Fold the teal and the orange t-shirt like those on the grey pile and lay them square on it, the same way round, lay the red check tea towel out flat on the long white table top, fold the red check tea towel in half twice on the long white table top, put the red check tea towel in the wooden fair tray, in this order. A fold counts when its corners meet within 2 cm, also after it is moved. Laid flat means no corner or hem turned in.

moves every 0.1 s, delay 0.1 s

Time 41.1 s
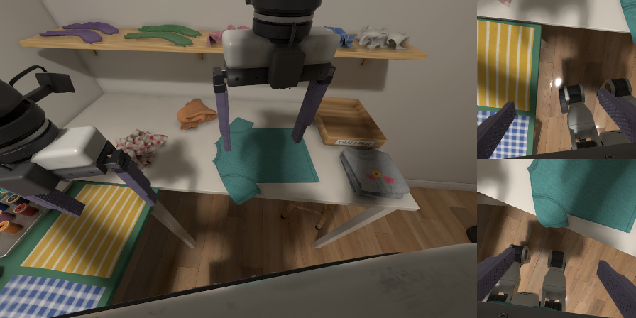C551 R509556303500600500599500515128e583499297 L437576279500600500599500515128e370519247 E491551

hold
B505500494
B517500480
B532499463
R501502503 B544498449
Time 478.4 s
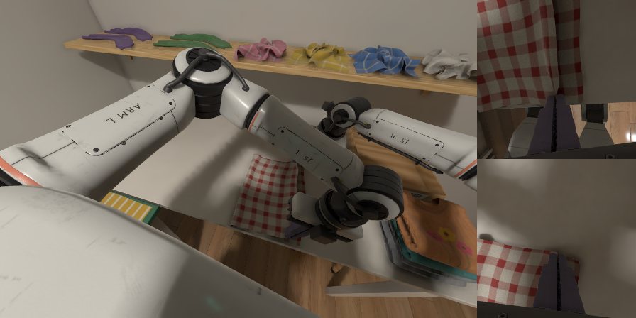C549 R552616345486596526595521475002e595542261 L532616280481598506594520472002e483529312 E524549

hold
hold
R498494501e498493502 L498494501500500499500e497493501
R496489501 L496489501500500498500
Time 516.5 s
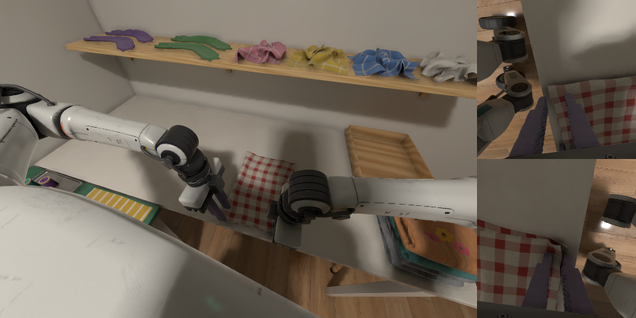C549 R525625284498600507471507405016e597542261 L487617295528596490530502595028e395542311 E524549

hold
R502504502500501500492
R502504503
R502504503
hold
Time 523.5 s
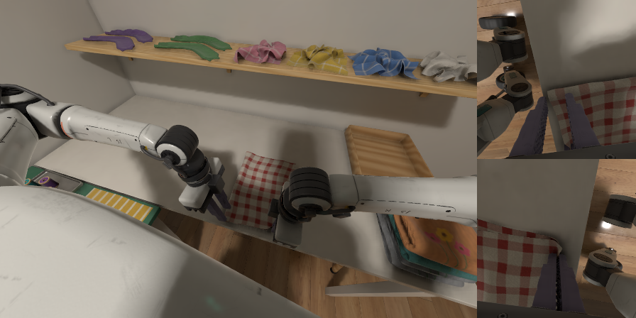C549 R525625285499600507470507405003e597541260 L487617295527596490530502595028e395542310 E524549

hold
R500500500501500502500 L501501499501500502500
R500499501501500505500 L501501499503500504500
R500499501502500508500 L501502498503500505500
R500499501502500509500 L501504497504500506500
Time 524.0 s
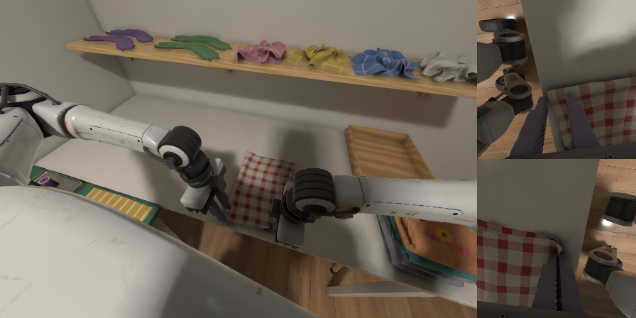C549 R525624285495600508470506405003e599542259 L487617294525597492530501596028e397542312 E524549

R499498501502499510500 L501505497504500507500
R500498501502499511500 L502505498505499507500
R500499500502500512500 L502506498505499507500
R500499500502500512500 L502506498505500507500
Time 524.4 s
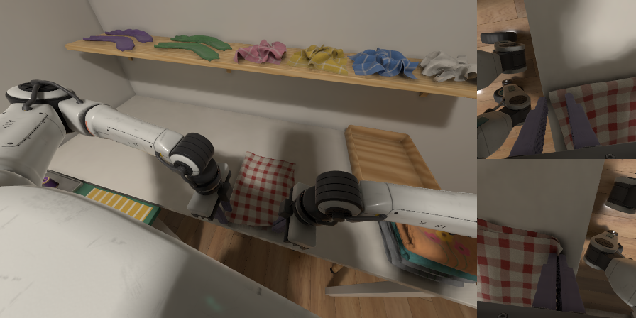C549 R525623286480597511470505405003e607544251 L488619293515599498529498596028e407543317 E524549

R500499500502500509500 L501507499504500506500
R500500500501500505500 L501508499503500504500
R499500500 L501509499
R500500500500500501500 L501508500
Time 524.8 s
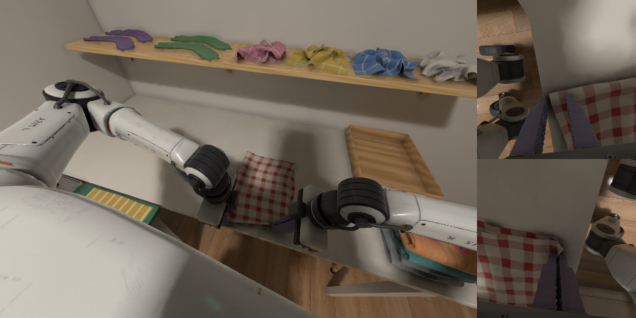C549 R525623286468594514470503405003e613547243 L488622293507600504529494595028e416545321 E524549

R500500500 L501507500
R500500500 L501506500
L501504500
L501503500500500500496
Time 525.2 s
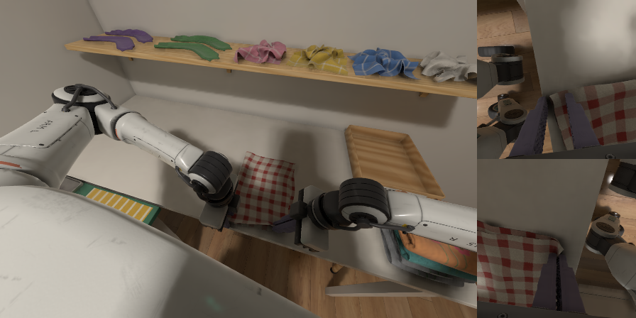C549 R525623286467593514470503405003e613547242 L489625293506600504529494595028e417546321 E524549

hold
L501503502500500499491
L501503503
L501503504501499499490
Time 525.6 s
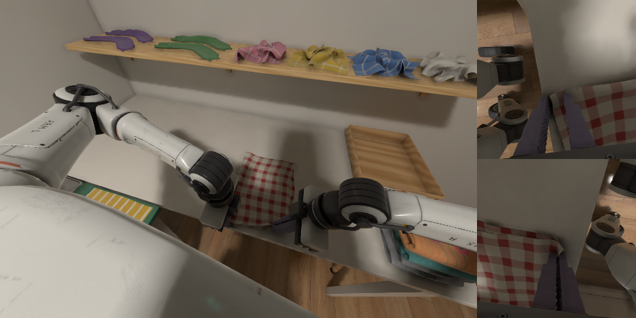C549 R525623286467593514470503405003e613547242 L489625293506600504529494595020e418546321 E524549

L502503505501499500490
L501504504500500500495
L501503504
L500503504
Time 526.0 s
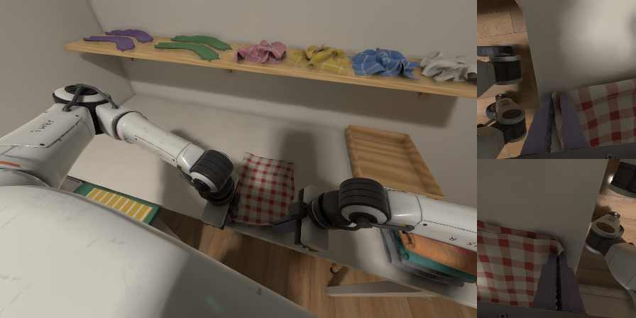C549 R525623286467593514470503405003e613547242 L490625294507600505529493595013e418546321 E524549

hold
hold
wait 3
L499503500500500500497
L499503501500500500504
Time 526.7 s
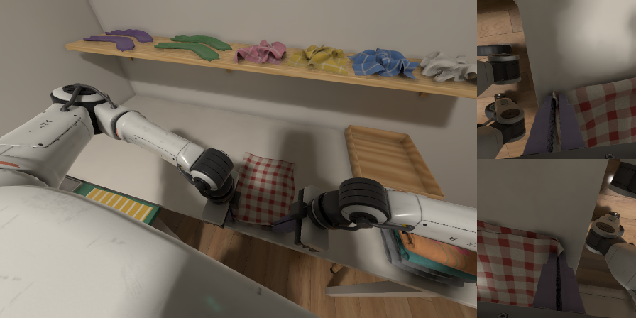C549 R525623286467593514470503405003e613547242 L490625295507600505529493595009e417546321 E524549

hold
hold
L499503500500500501508
hold
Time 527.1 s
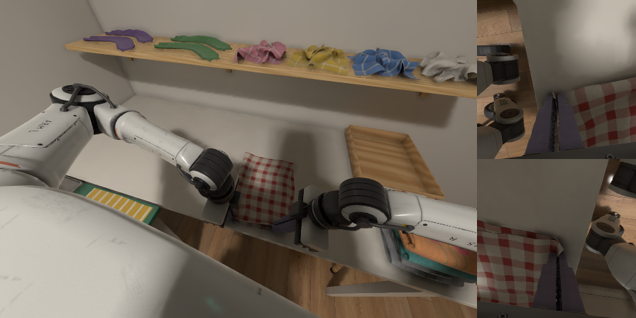C549 R525623286467593514470503405003e613547242 L490625295508600506529492595006e417546321 E524549

L499503500499500501490
hold
L499502500
hold
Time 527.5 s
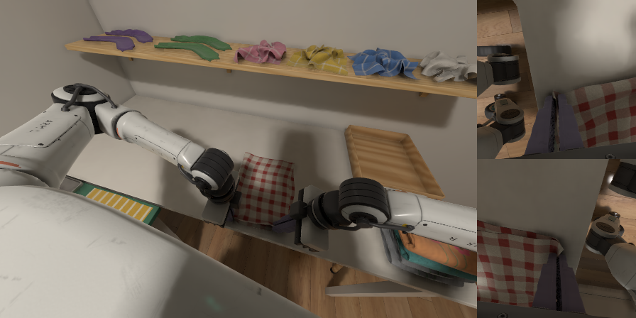C549 R525623286467593514470503405003e613547242 L490625295507600505529493595007e417546321 E524549

L498502499
L498501499
hold
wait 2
R500499500 L499500500499500500500
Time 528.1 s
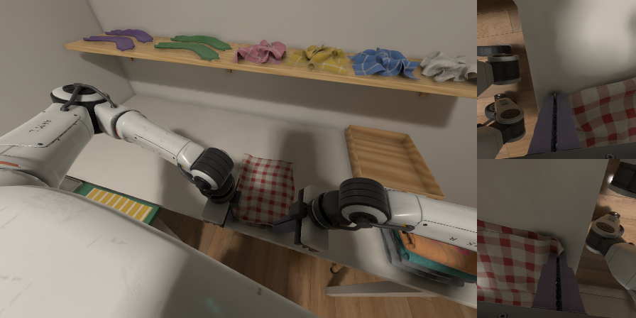C549 R525623286467593514470503405003e613547242 L490625295507600505529493595003e417546321 E524549

R500498501499500499500 L499498501499500499500
R500497501 L500496502498500498500
R500497502498499498500 L501495502497500498500
R501495502498499498500 L501494503497500498500
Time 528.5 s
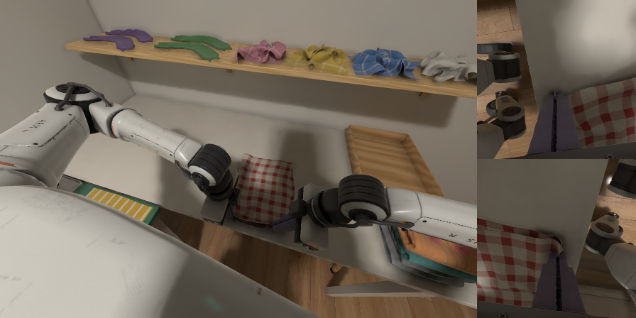C549 R525622286468594513470502405003e613546243 L490623296509600503529495596003e415545321 E524549

R501494503498500498500 L501492505497500497500
R501493504498500497500 L502490506497500497500
R502492505498500496500 L502490506497500497500
R503491506498500496500 L502489507497500497500
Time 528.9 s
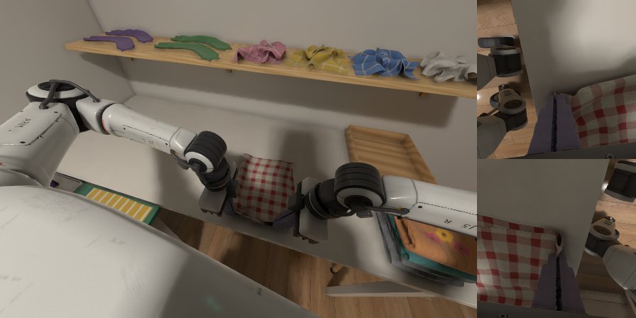C549 R525619288471595509471501404003e611544246 L491620298513599498529498596003e411544319 E524549

R503490506498500497500 L502489507498500497500
R502491506499500497500 L502490507498501497500
R502493505499500498500 L502492506e494492499
R501495503e498493503 L501495503499500499500
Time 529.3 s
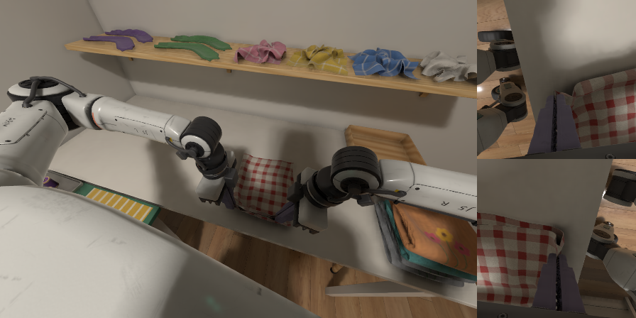C549 R526615290476597507470500404003e608541249 L492615301517598495529500596003e407541318 E524549

R500498501500500499500
R500500500
hold
hold
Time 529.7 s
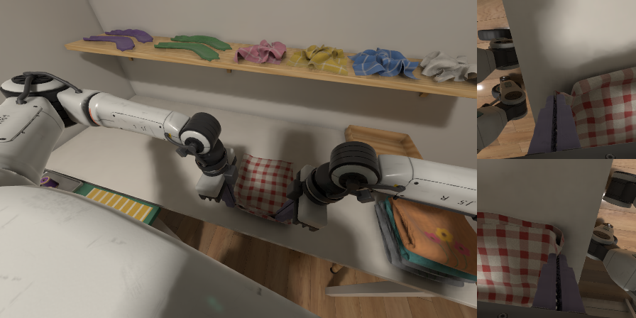C549 R527614291477597507470500404003e608539251 L492614301518598494529500596003e406539317 E524549

hold
hold
R501497503499499500500 L501497503499500500500
R502493506 L501493506
R502490508498500500500 L502490509499500500500
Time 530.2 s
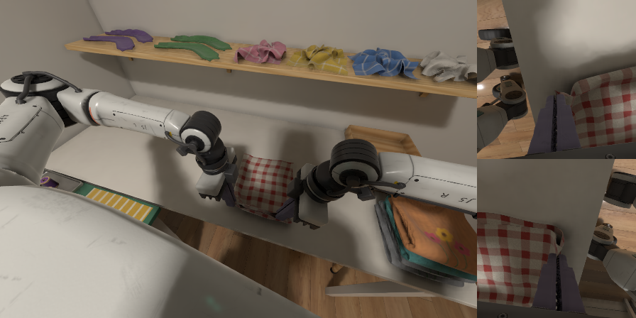C549 R527613292477597506471499404003e607538251 L492613302518598494529501596003e406539318 E524549

R503490509498500500500 L503489510498500500500
R504489510498499499500 L503489511498501500500
R504488512498499499500 L504488512498501500500
R504488513497500499500 L504488513497500500500
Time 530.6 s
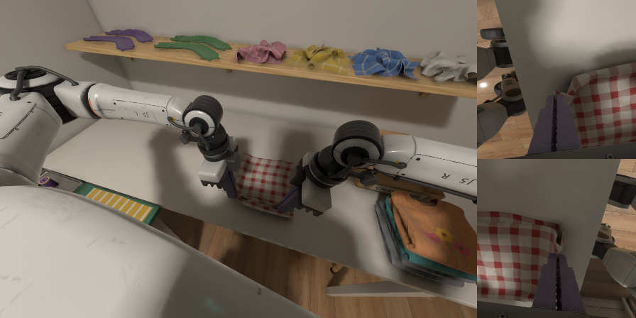C549 R528609296478597503472496404003e606536252 L493609306518598491530503595003e406538318 E524549

R505488514497500500500 L504488515497500501500
R505488516497499500500 L505488516498501500500
R506489517 L506489517498501500500
R506489519498500500500 L506489519498500501500
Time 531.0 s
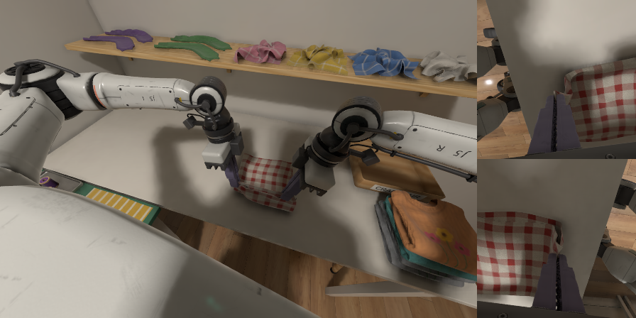C549 R530603302478597498473492404003e603534255 L495603313518598487531507595003e408536319 E524549

R507489520498500501500 L507489521498500501500
R507490520 L507490521
R506492521499499500500 L506492521499500500500
R506495520 L506495520
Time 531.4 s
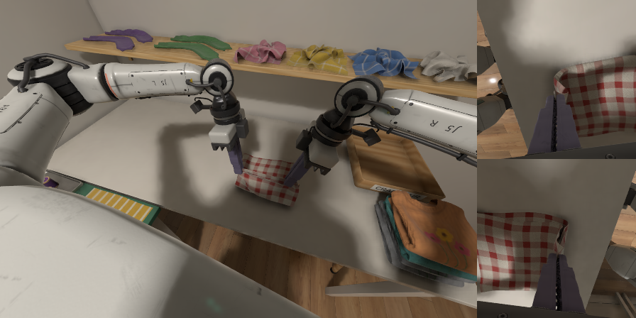C549 R533599311477597496473490404003e600533258 L498599322517597484531510595003e412534320 E524549

R506498520 L506498520
R507501519501501499500 L507501519501500500500
R506504518502501499500 L506503518503500500500
R505506516503501499500 L505506516503500499500
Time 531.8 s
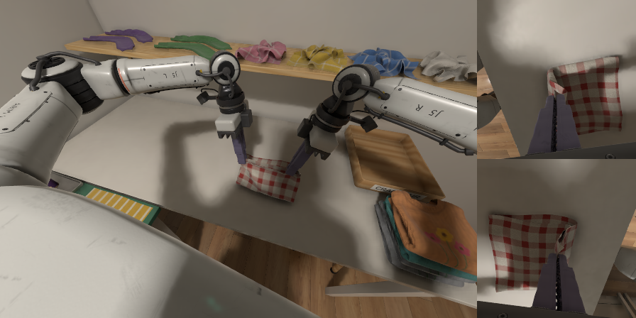C549 R536598320477597496473489404003e596533261 L501598330517597484531510594003e417534322 E524549

R505507515504501499500 L505507515503499499500
R505508514 L505508514503499499500
R505509513503500499500 L504509513503499499500
R503508511 L503509511
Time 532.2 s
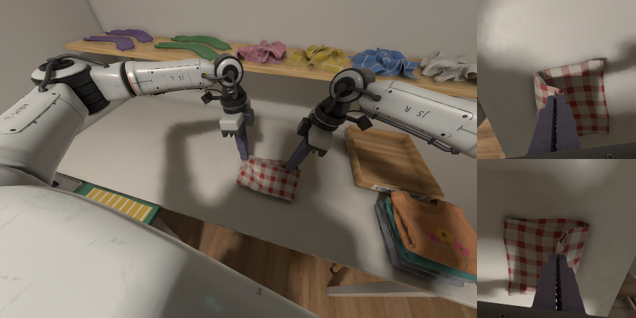C549 R538602326478598500472494404003e594534263 L503601337518598489530506595003e419535322 E524549

R502507509502501499500 L503507509502500500500
R502505505 L502504505
hold
hold
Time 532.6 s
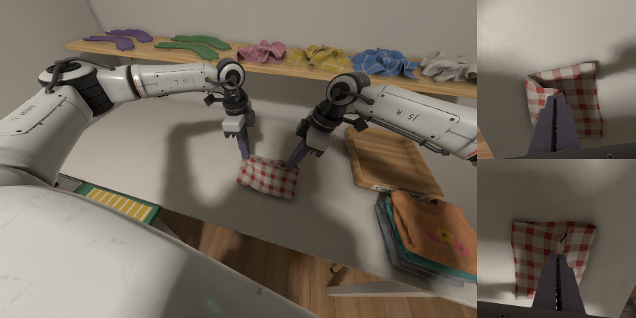C549 R539604329479598502471496404003e592535264 L504604340518598491530503595003e420537323 E524549

hold
hold
hold
hold
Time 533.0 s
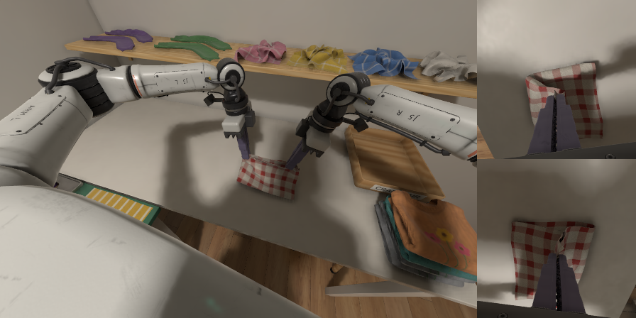C549 R539604329479598502471496404003e593535264 L504604340518598491530503595003e420537323 E524549

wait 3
R501503504 L500503503
R502506507 L501506507
R502509510 L502508509
R502510511501500500500 L503509510501500499500
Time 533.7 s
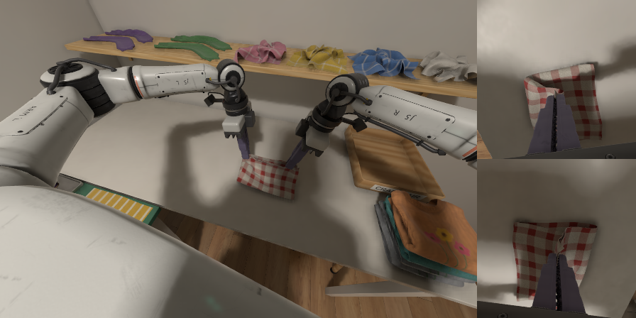C549 R540605331479598502471496404003e592536264 L504605341518598491530503595003e421537323 E524549

R503511512 L503511511
R503512513501500500500 L503512511
R503512513 L503512511501499500500
R503513513501500499500 L503511511
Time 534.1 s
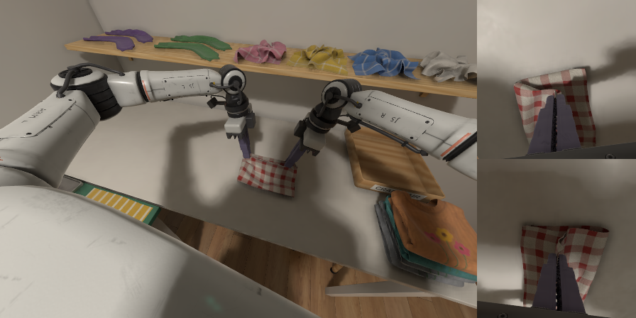C549 R541610336479598503471497404003e588539266 L506610346519598491530503595003e423539323 E524549

R502513512 L502511511
R502512512502500500500 L501512511501500500500
R502511511 L502511510
R502510509 L502509508501500499500
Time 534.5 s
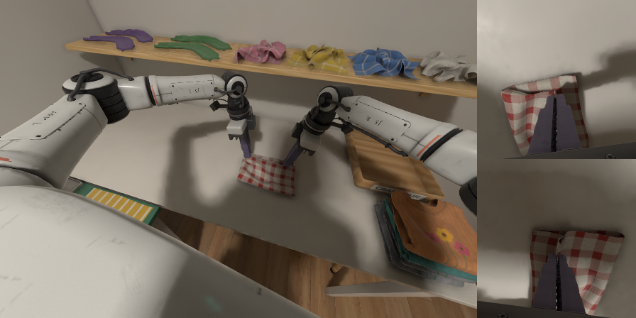C549 R542616341480598505471498404003e583542268 L506615351519598492530502596003e426542324 E524549

R501509507 L501508506501500499500
R501507506501501499500 L501507505
R501504504
hold
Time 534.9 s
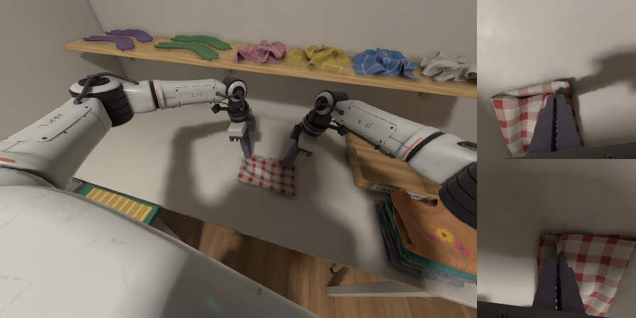C549 R542619344480598505471499404003e579544270 L507618353520598493530500596003e428544324 E524549

hold
hold
L500500501
R500498499 L499498499
R499495497 L498495495
